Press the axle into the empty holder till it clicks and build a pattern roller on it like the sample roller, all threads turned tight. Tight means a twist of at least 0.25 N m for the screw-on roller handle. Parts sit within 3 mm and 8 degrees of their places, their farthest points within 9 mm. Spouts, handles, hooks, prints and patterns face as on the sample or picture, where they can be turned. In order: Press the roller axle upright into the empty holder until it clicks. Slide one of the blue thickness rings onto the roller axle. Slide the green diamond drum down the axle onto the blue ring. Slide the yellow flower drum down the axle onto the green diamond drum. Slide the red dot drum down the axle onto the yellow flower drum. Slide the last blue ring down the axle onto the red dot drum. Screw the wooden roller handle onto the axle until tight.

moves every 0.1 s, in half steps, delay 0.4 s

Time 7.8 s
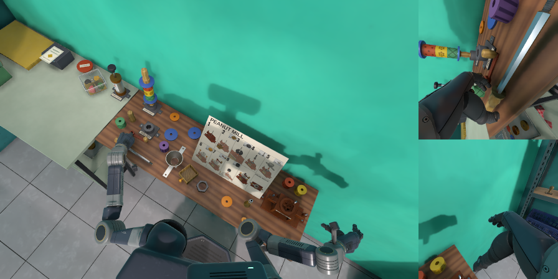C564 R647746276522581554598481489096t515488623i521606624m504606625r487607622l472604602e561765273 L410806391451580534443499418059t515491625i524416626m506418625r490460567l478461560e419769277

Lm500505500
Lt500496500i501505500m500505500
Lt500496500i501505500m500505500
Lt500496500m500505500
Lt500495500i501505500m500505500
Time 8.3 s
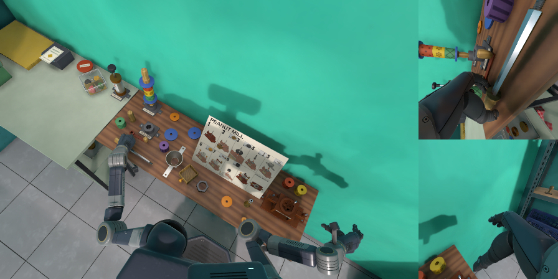C564 R647746275522581554598481489096t515488623i521606624m504606625r487607622l472604602e561765273 L411807391451580535443500418048t515486625i523420626m506426625r490460567l478461560e419770277

Lt500495500i501505500m500505500
Lt500495500m500505500
Lt500495500i501506500m500505500
Lt499495500m501500500
Lt499500499
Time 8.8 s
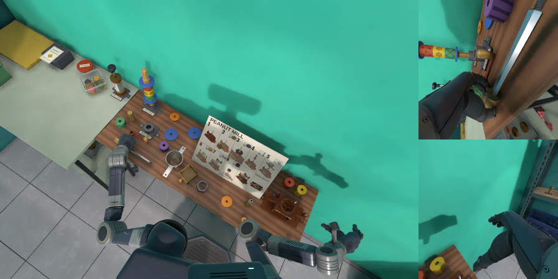C564 R647746275522581554598481489096t515488623i521606624m504606625r487607622l472604602e561765273 L411807391451580535443501418037t515479625i523422626m506433625r490460567l478461560e419770277

Li501507499
hold
hold
Li501505500
hold
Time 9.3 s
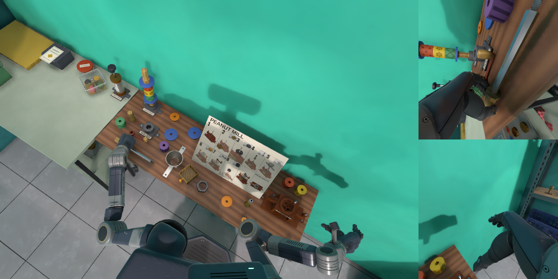C564 R647746275522581554598481489096t515488623i521606624m504606625r487607622l472604602e561765273 L411807391451580535443501418033t515477624i523424626m507434626r490460567l478461560e419770277

Lt500500501
Li500506500
Lt500502500i500499499m499492499
L499500494501500506500t500502500i501498500m499492500e511514497
L499492494505500510500i501497500e520528494
L504490493i501498500e522528495
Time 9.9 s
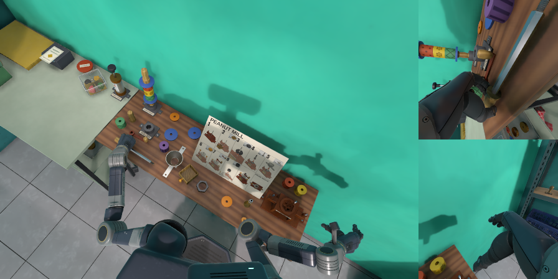C564 R647746275522581554598481489096t515488623i521606624m504606625r487607622l472604602e561765273 L411807391451580535443501418032t515478625i523428626m507434626r490460567l478461560e419770277

L511492490502500504500e519522496
L511494493i500500499e511512497
Li500501500
hold
L499498497
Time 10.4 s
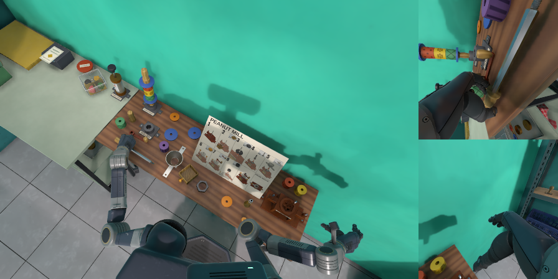C564 R646746276522581554598481489096t515488623i521606624m504606625r487607622l472604602e561765273 L411806391448577537443500418039t515480625i524425626m506427626r490460567l478461560e424775275

Lt500495500i500503500m500504500
Lt500488500i500511500m500511500
Lt501494499i499503500m500503499r500500499l501500499e510508504
Lt500499500i500502500m500502500l501500500
Lt501492498i499503499m500504498l500500499
Lt501483496i499509498m500509498r500500497l500500498
